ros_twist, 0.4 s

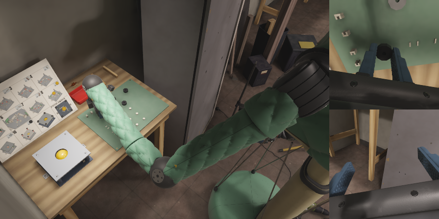R 243 -120 693, 80 58 -14, 59 -73 34, 110. L 779 530 914, 0 0 -100, -95 30 0, 25. Base. Camera -17 894 1983, 44 -45 -78, -70 -72 3

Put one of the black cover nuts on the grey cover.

right_twist: {linear: {x: 0.000, y: 0.000, z: 0.000}, angular: {x: 0.00, y: 0.00, z: 0.00}}
right_gripper: {position: 0.110}
left_twist: {linear: {x: -0.009, y: 0.180, z: 0.135}, angular: {x: 0.01, y: 0.02, z: 0.45}}
left_gripper: {position: 0.000}
cmd_vel: {linear: {x: 0.000, y: 0.000}, angular: {z: 0.000}}
